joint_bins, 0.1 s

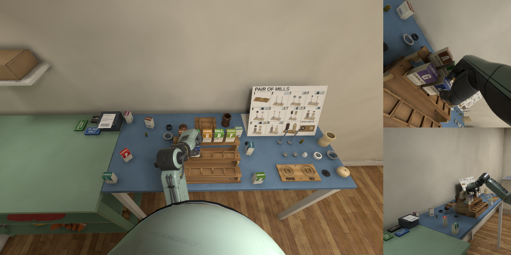R joints -19 -3 133 -34 -84 -5, 534 15 176, 21 -47 -86, 98 8 19, 13, tips 20 34 148, 21 77 149, 9 54 76, -13 51 67. Torso joints 722. Base. Head 5 50. Camera 107 6 837, 64 5 -77, 8 -100 0

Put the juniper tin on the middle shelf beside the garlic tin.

129 127 127 128 129 128 0 128 128 128 128 128 128 128 128 128 128 128 128 128 128 128 128 128 128
